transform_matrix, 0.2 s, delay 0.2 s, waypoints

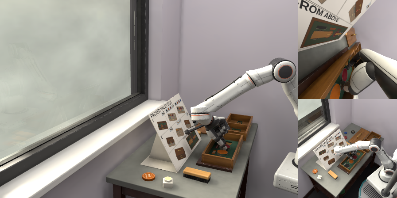R 466 117 37, -52 -30 -80, 46 -89 3, 32, tips 21 30 176, 22 103 178, 9 64 89, -14 61 80, -31 60 72. Base. Camera -90 1534 703, 58 -77 -27, -80 -60 1
matrix: 0.719 0.460 -0.521 0.466 0.351 -0.887 -0.299 0.117 -0.600 0.032 -0.799 0.037; gripper: 0.032; thumb: 0.021 0.030 0.176; index: 0.022 0.103 0.178; middle: 0.009 0.064 0.089; ring: -0.014 0.061 0.080; little: -0.031 0.060 0.072
base: 0.000 0.000 0.000

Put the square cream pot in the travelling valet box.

matrix: 0.719 0.460 -0.521 0.465 0.351 -0.887 -0.299 0.116 -0.600 0.033 -0.799 0.043; gripper: 0.036; thumb: 0.021 0.028 0.176; index: 0.022 0.104 0.178; ring: -0.013 0.061 0.080; little: -0.032 0.060 0.072
